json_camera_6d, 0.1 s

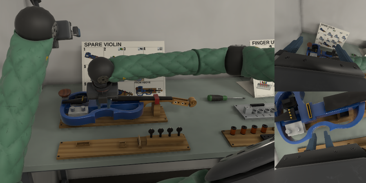R -132 54 1000, -6 59 80, 99 -4 10, 26. L -243 -174 779, -7 -13 99, 99 -9 6, 110. Base. Camera 1503, 1 -88 -47
{"right": {"position": [-0.132, 0.054, 1.000], "rotation": [-0.093, -0.803, 0.589, 0.994, -0.038, 0.105], "gripper": 0.026}, "left": {"position": [-0.243, -0.174, 0.779], "rotation": [-0.079, -0.988, -0.134, 0.994, -0.088, 0.058], "gripper": 0.110}, "base": [0.000, 0.000, 0.000]}

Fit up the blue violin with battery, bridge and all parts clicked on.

{"right": {"position": [-0.085, 0.077, 0.976], "rotation": [-0.094, -0.803, 0.589, 0.994, -0.039, 0.104], "gripper": 0.026}, "left": {"position": [-0.243, -0.174, 0.779], "rotation": [-0.079, -0.988, -0.134, 0.994, -0.087, 0.059], "gripper": 0.110}, "base": [0.000, 0.000, 0.000]}
